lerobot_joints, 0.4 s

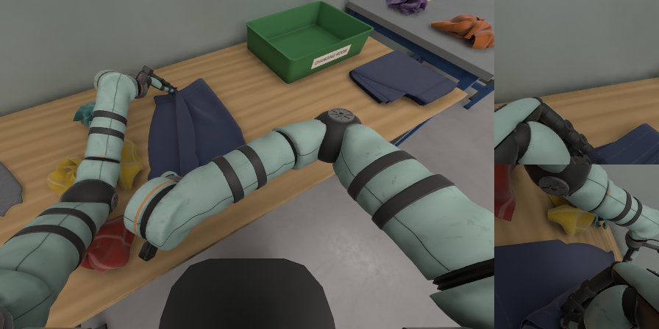R joints 90 6 -76 113 81 -127 116, 339 142 69, 18 -20 -96, 75 66 0, 0, tips 14 35 103, 19 45 106, 5 42 105. L joints 51 26 5 68 51 -64 62, 736 271 48, 35 -61 -71, -87 -50 0, 0, tips 12 -25 105, 18 -38 104, 3 -38 105. Torso joints 180. Base. Head 0 48. Camera 177 2 480, 50 0 -87, 0 -100 0
{"right_j1.pos": 90.4, "right_j2.pos": 6.0, "right_j3.pos": -76.3, "right_j4.pos": 113.1, "right_j5.pos": 81.4, "right_j6.pos": -126.7, "right_j7.pos": 116.4, "right_grip.pos": 0, "right_thumb_x.pos": 14.0, "right_thumb_y.pos": 34.7, "right_thumb_z.pos": 103.5, "right_index_x.pos": 19.0, "right_index_y.pos": 45.0, "right_index_z.pos": 105.8, "right_middle_x.pos": 5.4, "right_middle_y.pos": 42.3, "right_middle_z.pos": 105.4, "left_j1.pos": 51.0, "left_j2.pos": 25.5, "left_j3.pos": 5.0, "left_j4.pos": 68.0, "left_j5.pos": 50.6, "left_j6.pos": -63.7, "left_j7.pos": 62.0, "left_grip.pos": 0, "left_thumb_x.pos": 12.0, "left_thumb_y.pos": -25.2, "left_thumb_z.pos": 104.7, "left_index_x.pos": 17.8, "left_index_y.pos": -37.7, "left_index_z.pos": 103.9, "left_middle_x.pos": 3.1, "left_middle_y.pos": -37.9, "left_middle_z.pos": 105.3, "t1.pos": 180.3, "forward.pos": 0.0, "left.pos": 0.0, "turn_left.pos": 0.0, "pan.pos": 0.0, "tilt.pos": 48.1}

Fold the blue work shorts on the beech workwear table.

{"right_j1.pos": 87.2, "right_j2.pos": 0.2, "right_j3.pos": -80.7, "right_j4.pos": 107.3, "right_j5.pos": 73.7, "right_j6.pos": -122.5, "right_j7.pos": 114.8, "right_grip.pos": 0, "right_thumb_x.pos": 15.6, "right_thumb_y.pos": 57.6, "right_thumb_z.pos": 92.1, "right_index_x.pos": 16.0, "right_index_y.pos": 26.6, "right_index_z.pos": 97.2, "right_middle_x.pos": 4.3, "right_middle_y.pos": 33.0, "right_middle_z.pos": 100.1, "left_j1.pos": 49.5, "left_j2.pos": 25.8, "left_j3.pos": 5.2, "left_j4.pos": 67.0, "left_j5.pos": 51.4, "left_j6.pos": -61.3, "left_j7.pos": 59.4, "left_grip.pos": 0, "left_thumb_x.pos": 16.1, "left_thumb_y.pos": -54.8, "left_thumb_z.pos": 92.4, "left_index_x.pos": 14.3, "left_index_y.pos": -21.0, "left_index_z.pos": 94.7, "left_middle_x.pos": 4.6, "left_middle_y.pos": -29.5, "left_middle_z.pos": 100.2, "t1.pos": 180.3, "forward.pos": 0.0, "left.pos": 0.1, "turn_left.pos": 0.0, "pan.pos": -0.1, "tilt.pos": 48.1}
